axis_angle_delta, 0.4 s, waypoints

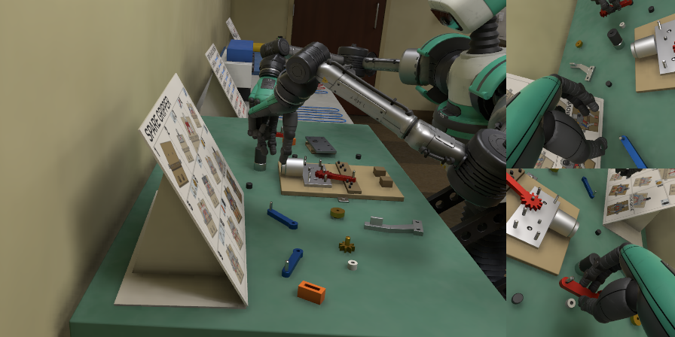R 556 -89 84, 1 0 -100, 18 98 0, 9, tips 15 34 125, 24 58 126, 7 59 125, -10 42 56, -22 42 51. L 553 243 132, 0 -1 -100, -49 87 -1, 38, tips 15 -19 124, 24 -71 125, 6 -73 125, -10 -40 66, -21 -39 60. Base. Camera 606 1195 446, -1 -94 -35, -100 -1 5

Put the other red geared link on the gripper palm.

right position: -9.9 6.6 0.0; rotation: 0.01 0.03 1.00 16.4; gripper: 0.0; thumb: 0.1 1.6 -0.5; index: -0.1 -0.7 -0.2; middle: 0.0 -0.6 -0.3; ring: 0.0 0.0 0.0; little: 0.0 0.0 0.0
left position: 0.0 0.0 0.0; rotation: 0.54 -0.83 0.13 0.1; gripper: 2.7; thumb: 0.0 -0.7 -0.1; index: 0.0 0.2 0.0; middle: 0.0 0.5 -0.1; ring: 0.0 0.0 0.0; little: 0.0 0.0 0.0
base: 0.0 0.0 0.0
